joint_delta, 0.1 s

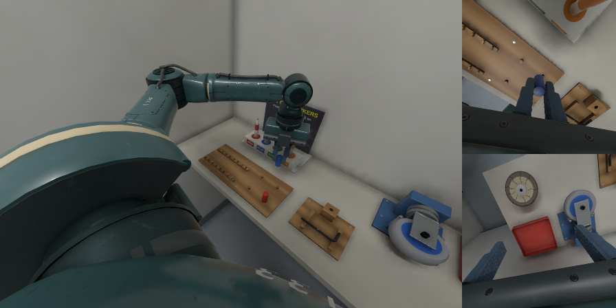R joints 116 37 -100 82 -70 99 -135, 508 -204 266, 0 0 -100, 0 100 0, 110. L joints 90 59 -88 107 90 -91 -102, 444 278 112, 0 0 -100, 51 -86 0, 17. Torso joints 344. Base. Head 51 41. Camera 82 66 473, 47 59 -66, 78 -62 0

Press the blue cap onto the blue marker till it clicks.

L536514501419521468449483 B500500500
